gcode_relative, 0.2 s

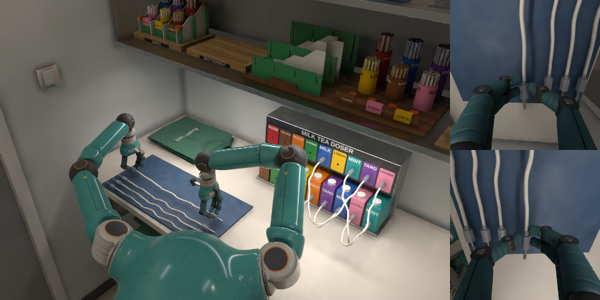R 440 34 48, 2 -6 -100, 91 -41 4, 8, tips 0 -12 143, 12 13 145, -12 14 146. L 646 418 50, 6 1 -100, -85 52 -5, 8, tips 0 12 143, 12 -12 145, -12 -14 146. Base. Camera -638 -236 1060, 82 16 -55, 20 -98 0

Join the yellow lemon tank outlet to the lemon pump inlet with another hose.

T1 G91 G1 X6.6 Y-5.6 Z34.0 A1.0 B-2.6 C4.3 S0.0
T1 M100 (thumb) 0.0 -3.2 2.1
T1 M100 (index) 0.0 2.5 1.3
T1 M100 (middle) 0.0 3.3 1.1
T2 G91 G1 X4.1 Y-11.4 Z38.2 A-3.5 B-1.4 C-5.2 S0.0
T2 M100 (thumb) 0.0 3.7 2.4
T2 M100 (index) 0.0 -2.6 1.6
T2 M100 (middle) 0.0 -2.0 1.2
